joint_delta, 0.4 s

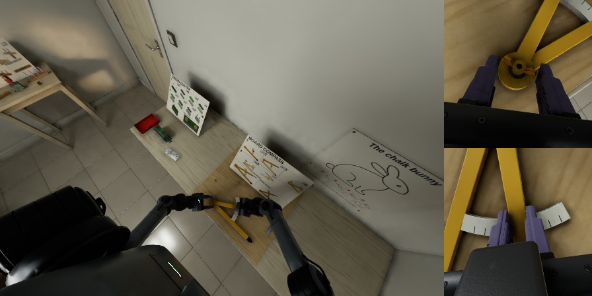R joints 33 8 -78 49 -49 -14 -7, 332 20 34, -19 38 -91, 90 45 0, 21. L joints -29 -3 16 80 -46 -17 148, 256 164 44, 50 -51 -70, -71 -70 0, 49. Torso joints 677. Base. Camera 210 39 1010, 36 28 -89, 61 -79 0

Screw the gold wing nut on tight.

R500500500500500500500481 L497499501509497495505505 B500500500
